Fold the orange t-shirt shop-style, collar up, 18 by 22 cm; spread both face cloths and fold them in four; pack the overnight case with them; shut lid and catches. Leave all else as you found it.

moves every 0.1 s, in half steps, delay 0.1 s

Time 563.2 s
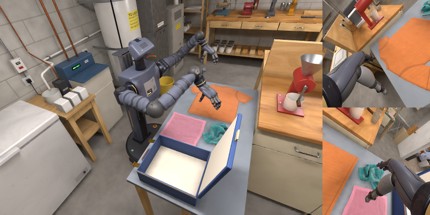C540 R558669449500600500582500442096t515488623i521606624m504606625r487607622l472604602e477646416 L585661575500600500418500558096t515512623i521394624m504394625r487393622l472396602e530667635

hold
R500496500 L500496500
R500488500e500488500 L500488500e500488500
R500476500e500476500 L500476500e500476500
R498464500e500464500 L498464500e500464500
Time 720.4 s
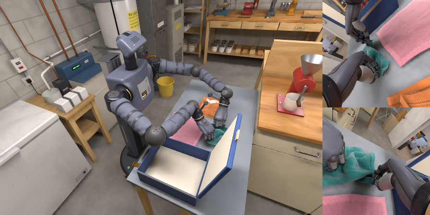C540 R550703411502600497567496426000t516541623i521555625m504556625r488551622l472554609e478647371 L572712441498600495549506587003t515461623i521443625m504442625r487447622l472445610e552657533

R500498498 L500492502
R500496498500496500500 L500484500500498500500
R500496498500494500500 L500478500500494500500
R500494498500494500500 L500474500500494500500
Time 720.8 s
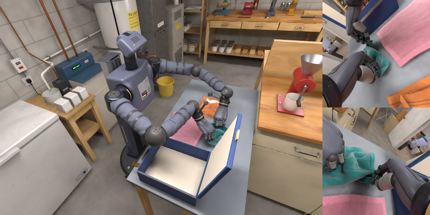C540 R550703411502600497569496427000t516541623i521555625m504556625r488551622l472554609e477646370 L572709441498600495548505587003t515461623i521443625m504442625r487447622l472445610e553656534

R500492496500494500500 L500474500500494500500
R500490496500494500500 L500474500500494500500
R502488496500494500500e495486494 L500472500500492500500
R504482496500492498500 L502468498500490500500
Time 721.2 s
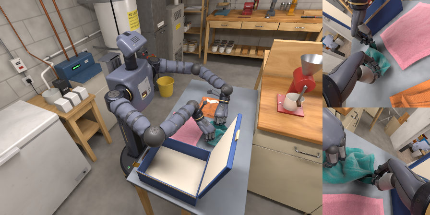C540 R550701410502600497571496430000t516541623i521555625m504556625r488551622l472554609e476646369 L572705442498600495545505589003t515461623i521443625m504442625r487447622l472445610e553654535

R503474494500488498500 L504466496500486498500
R505468491498488498500 L504464496500484496500e504474514
R505466489498488498500 L502464496500486496500e504468514
R505466491498488498500 L502464496500486496500e503476508
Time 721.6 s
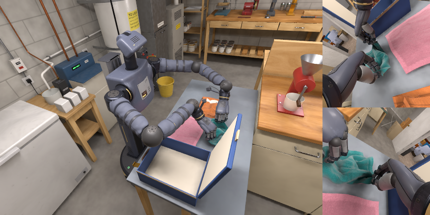C540 R552696408504600496577495436000t516541623i521555625m504556625r487551622l472554609e474641367 L573696441500600495535505594003t515461623i521443625m504442625r487447622l472445610e554648538

R507464491500488498500 L503464494500484496500e501480508
R507466491500488498500 L503464494500484496500e501476508
R507464489498488498500 L504464496500484496500
R505464491498488498500 L504462496500484496500i499505499
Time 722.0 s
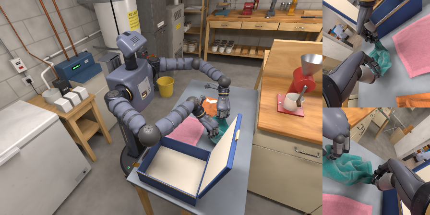C540 R553689407506600496582493443000t517541623i521556625m504556625r488551622l472554609e472638365 L573690440503600495525504597003t515461623i521443625m504442625r487447622l472445610e554644539

R505464491500488496500 L504462496500486496500
R507466491500488496500 L504464496498486496500
R507466489498488498500 L503464494498484496500
R507466491498488498500e489476495 L505464493500484498500l500501500
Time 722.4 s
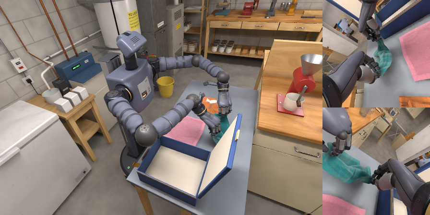C540 R554681404508600496586491450000t517541623i521556625m504556625r488551622l472554609e469635363 L574682439507600495515504599003t514461623i521443625m504442625r487447622l472445610e554639540

R507464491498488498500e489478495 L505462493500486498500e500470498
R509464491498490498500e494486497 L507462495500486496500
R511462491498492496500e496486498 L509460495498488496500
R511464491498492496500e494482499 L509464493496488498500
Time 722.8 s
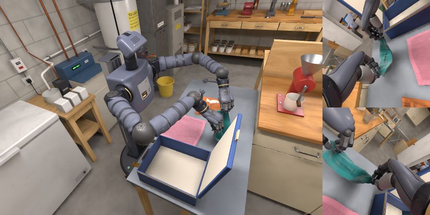C540 R556674402509599495590489458000t517541623i521556625m504555625r488551622l472554609e467631362 L576674437510599495503505600003t514461623i521443625m504442625r487447622l472446610e554633540

R511462491498492498500e496482500 L511464493496488498500
R511462493498492498500 L513462492498488496500
R513460492498492496500 L511462493498488496500
R513462492498492496500 L511460493496488498500
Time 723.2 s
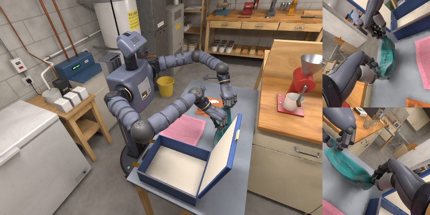C540 R559666400512599494592487464000t517541623i521556625m504555625r488551622l472554609e466628362 L578666436512599493495507600003t514461623i521443625m504442625r487447622l472446610e554630539

R513462490498492498500 L511462493496490498500
R513462490498492498500 L511462495498490496500
R511462493496492496500 L511464495498488496500
R511462493496492496500 L511462493498488498500
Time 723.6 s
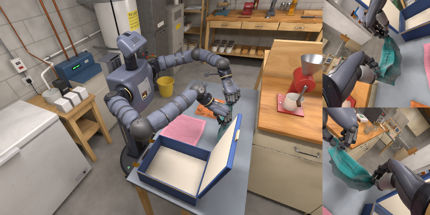C540 R562657398514599493594485469000t517541623i521556625m504555625r488551622l472554609e466625363 L581658434514599492487510599003t514461623i521443625m504442625r487447622l472446610e553626538

R511462491498492496500 L511462493496488498500
R513462490498492498500 L511462493496488496500e495474494
R513462488498492498500 L511462493498488496500
R511462493498492496500 L511462493498490498500
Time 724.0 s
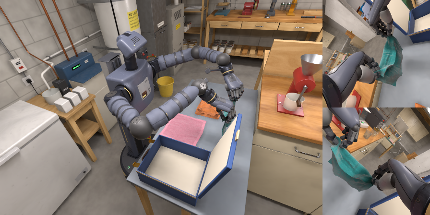C540 R565649396516598491595482476000t517542623i521556625m504555625r487551622l472554609e466623363 L584649433517598491478513597003t514461623i521443625m504442625r487447622l472446610e553621536

R511466491498492496500 L511464495496490498500
R507478495 L508478497
L502492500
hold
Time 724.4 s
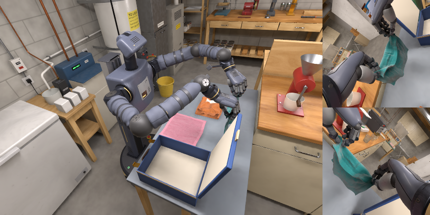C540 R567643395519598491596480481000t517542623i521556625m504555625r487551622l472554609e467621364 L586643431519598490472515595003t514461623i521443625m504442625r487447622l472446610e552618534

hold
hold
hold
hold
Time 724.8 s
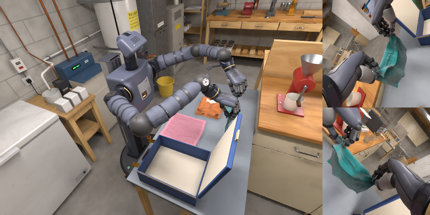C540 R567642395519598491596480481000t517542623i521556625m504555625r487551622l472554609e467621364 L586642431519598490472515595003t514461623i521443625m504442625r487447622l472446610e552618534

hold
hold
hold
L500500500500498500500
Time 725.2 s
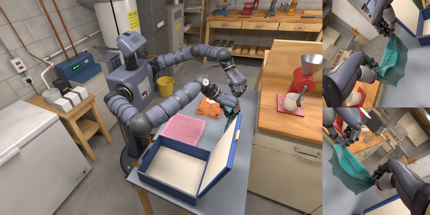C540 R567643395519598490596480481000t517542623i521556625m504555625r487551622l472554609e467621364 L586643432519598490472515595003t514461623i521443625m504442625r487447622l472446610e552618534

hold
R507502495 L506502495500498498500
R519506488498502496500 L519506488498494496500
R530512484497502492500e509502505 L530512484494492497500
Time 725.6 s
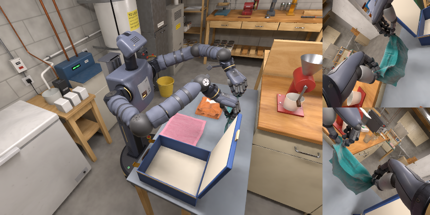C540 R568643394519598490596479481000t517542623i521556625m504555625r488551622l472554609e468621364 L587643431520598490470516594003t514461623i521443625m504442625r487447622l472446610e552618533

R534514482497502492500 L536512484493490495500
R534512482497504492500 L534512484493490495500
R530510482497504492500 L532510482493490493500
R530512482497502492500 L532512482493490493500
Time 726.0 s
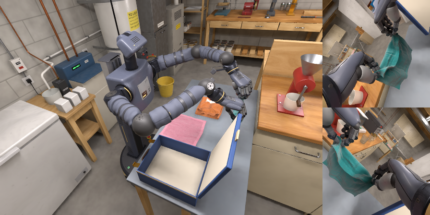C540 R575645391523596488594474479000t517542623i521556625m504555625r488551622l472554609e469622366 L594645428523597487465520592003t513461623i521443625m504442625r487447622l472446610e552620531

R532512482497502492500 L532512482493490495500
R532512482497504492500 L532512482493490495500e500502482
R532512482497504492500 L534512484493490495500
R530512482497502492500 L532510484493490493500
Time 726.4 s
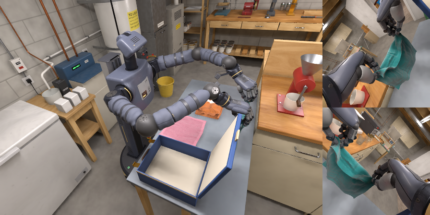C540 R582648387528595485592469478000t517542623i521555625m504556625r488551622l472554609e472625367 L601648424528595485459526588003t513461623i521443625m504442625r487447622l472446610e553621527

R530512482497502492500 L528514485493490493500
R526516485497502492500 L525516487495492494500
R521520490497502494500 L521520490498496496500
R517522490 L519522490
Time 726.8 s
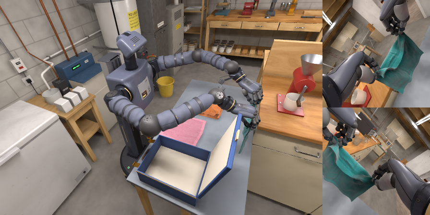C540 R588651383533593483590464477000t516542623i521555625m504556625r488551622l472554609e475628369 L608651420533593483455532583003t513461623i521443625m504442625r487447622l472446610e553623523

R515524492498500498500 L515524492498500498500
R515526492498500496500 L513524492498500496500
R513526494 L513526492
R511526495500500498500e504508504 L513526494500500498500
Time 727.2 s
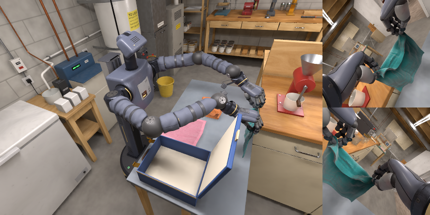C540 R592656381535592482589462477000t516542623i521555625m504556625r487551622l472554609e477631370 L611656418535592482455533583003t513461623i521443625m504442625r487447622l472446610e553627521

R509524495500500498500 L509524495500500498500
R506522497 L506524497
R500522500 L500522500498500498500e502504502
R496520500 L496520502
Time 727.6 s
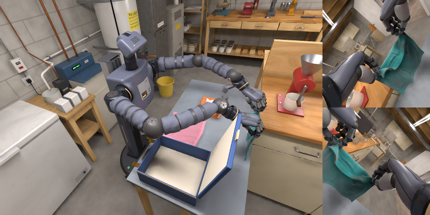C540 R594661380536591482589460477000t516542623i521555625m504556625r488551622l472554609e478633371 L614661417536592482455534583003t513461623i521443625m504442625r487447622l472446610e553630519

R492520503 L493516505
R489518505 L491518505
R487518506 L487520506
R485518508 L485520510
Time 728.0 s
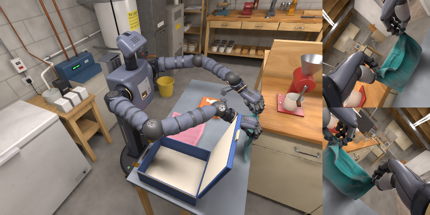C540 R593666381536591481589460477000t516542623i521555625m504556625r488551622l472554609e477635370 L612666418536591481456535583003t513461623i521443625m504442625r487447622l472446610e553631521

R481518510500500502500 L481518512502500502500
R477516513 L477516513502500504500
R474516515502500502500 L473514513
R473516513502500504500 L473516513500500504500
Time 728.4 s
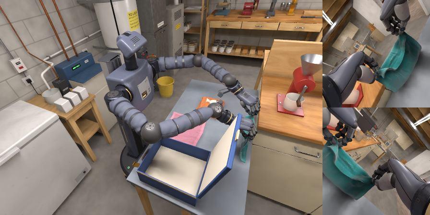C540 R589670383535592481589461477000t516542623i521555625m504556625r488551622l472554609e474637367 L608670420535592482455534583003t513461623i521443625m504442625r487447622l472446610e554632525

R473516513 L473516513502500504500
R479514510500500504500 L479514512
R491508505
hold
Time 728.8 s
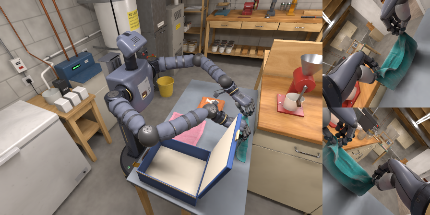C540 R584673385533593482590463477000t516542623i521555625m504556625r488551622l472554609e472639365 L603673423534593483455532583003t513461623i521443625m504442625r487447622l472446610e554633529

R500500500
hold
R498500500 L498500500
R491508505500498502500e493498495 L491508505502502502500
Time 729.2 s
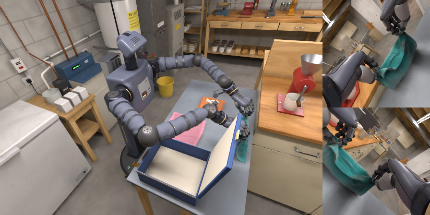C540 R583673386533593483590464477000t516542623i521555625m504556625r488551622l472554609e472639365 L603673423533593483455532583003t513461623i521443625m504442625r487447622l472446610e554634529

R481516510502498504500e491498493 L481518510502504504500
R477520511502498504500 L479522512502506504500
R477522511501498506500 L479522512504506504500
R479524510501496506500 L479522510505504506500
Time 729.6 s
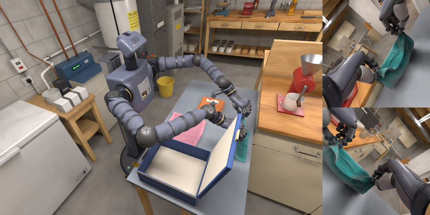C540 R579677388531594484591466477000t516542623i521555625m504556625r488551622l472554609e469639364 L599677425531594483457529585003t513461623i521443625m504442625r487447622l472446610e554635532

R479522510503496506500 L479522510505504506500
R479522510503496506500 L479522512504504504500e499496512
R479522510503498506500 L479522512504506504500e499496512
R477524511503498506500 L479522510505506506500
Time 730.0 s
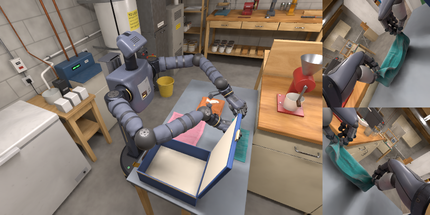C540 R575681389528595486593470479000t516542623i521555625m504556625r488551622l472554609e468641362 L595681427528595486458525587003t513461623i521443625m504442625r487447622l472446610e554635534

R477522509501496506500 L479524510505504506500
R479524508501496506500t500506498 L479524510504504504500
R481522510502498504500 L479522512502504504500
R481522510503498506500 L479522512503506506500
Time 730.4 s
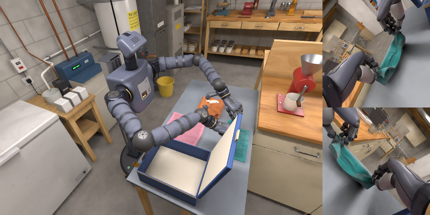C540 R571686391524596487595474481000t516542623i521555625m504556625r488551622l472554609e466642361 L591686430524596488461521589003t513461623i521443625m504442625r487447622l472446610e554636536

R481522508503496506500 L481522510505506506500
R483524510503496506500e491500495 L483524508505504506500
R483524510503498506500 L483524508505504506500
R483522508503498506500 L483524510503506506500
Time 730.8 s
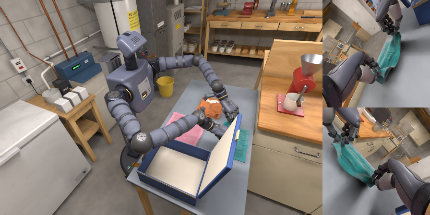C540 R566692394520597490596478483000t517542623i521555625m504555625r488551622l472554609e464644360 L586692432520597489463517591003t514461623i521443625m504442625r487447622l472446610e554638538

R483524510503496506500 L483524510503506506500
R483524510503496506500 L483524510504504504500
R483524508503496506500 L483524508505504506500
R483524508501498506500 L483524508505506506500
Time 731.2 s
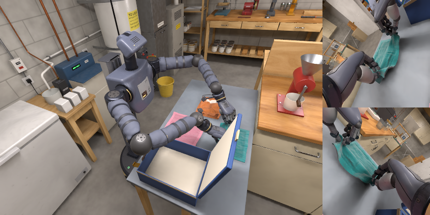C540 R563697396517598492597482485000t517542623i521555625m504555625r488551622l472554609e463645360 L583697434516598491466514593003t514461623i521443625m504442625r487447622l472446610e554639539

R483524510501498506500 L483524508503506506500
R483522510503496506500 L483522508503504506500
R485522508503496506500 L485522510504504504500
R487520508503498506500 L487520508504502504500
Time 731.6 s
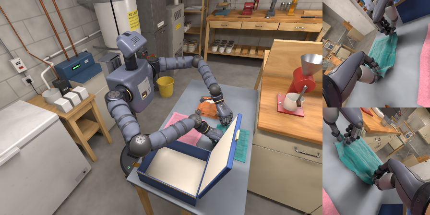C540 R559702398513599493598487486000t517543622i521553624m504556625r488551622l472554609e462647359 L579702436512599493469510595003t514461623i521443625m504442625r487447622l472446610e554641540

R487520506503500506500 L489518507503500506500
R489518505503500506500 L491516505503500506500e500498500
R491516505503500506500 L491516505503500506500
R491514505503500506500 L490514503503500506500
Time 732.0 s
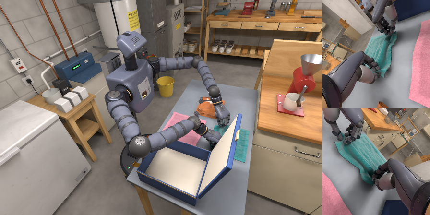C540 R556706399508600495599491487000t517543622i521553624m504556625r488551622l472554609e461649359 L576706437508600496470507595003t514461623i521443625m504442625r487447622l472446610e554642540

R491514505503500506500 L491516505503500506500
R491516505503500506500e500498500 L491516505502500504500
R493514505502500504500 L491514505502500504500
R494508503502500502500 L494508503
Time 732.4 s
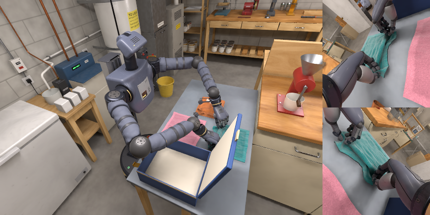C540 R554710400504600497599496487000t517543622i521553624m504556625r488551622l472554609e461649359 L574710438505600498470504595003t514461623i521443625m504442625r487447622l472446610e554643540

L498504502
hold
hold
R500502500500498500500t501508497i499495499m501497499 L500502500498496502500t502488496i500507498m500504499
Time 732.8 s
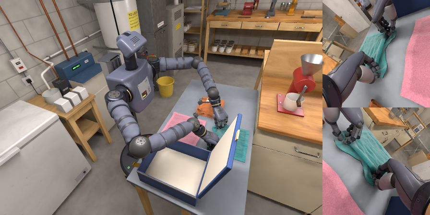C540 R553711401503600498599496487000t516543622i521554624m504555625r488551622l472554609e461649359 L573711439503600498470503595003t514461623i521443625m504442625r487447622l472446610e554644540

R500504500502496500500t502520491i499489496m501494498 L500502500498490502500t504476489i499513494m500507497
R500506500502496498500t504530483i499483492m501491496 L498504500496488502500t506465481i499519491m501510495
R500506498502496498500i499482491l500499500 L498504500496490502500i499519491m501510495r500501500
Rt504518490i500486494m500496498r500501500l500501500 L500502500498494502500t505474488i500515494m501508497r500500499l500499500
